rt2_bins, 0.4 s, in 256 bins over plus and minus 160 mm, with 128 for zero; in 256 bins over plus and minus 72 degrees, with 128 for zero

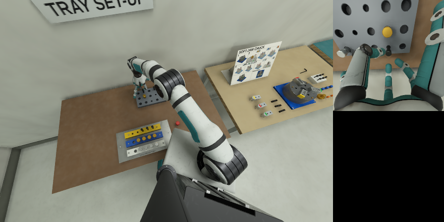R 480 577 97, 0 0 -100, 40 91 0, 35, tips 0 -25 146, 112 -36 130, 14 20 146, -15 21 146, -113 -37 129. Base. Head 18 66. Camera -1 209 875, 39 12 -91, 30 -95 0

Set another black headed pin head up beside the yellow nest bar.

0 128 128 105 128 128 128 204 128 129 128 128 128 128 127 127 129 130 125 128 128 128 128 128 128 128 128 128
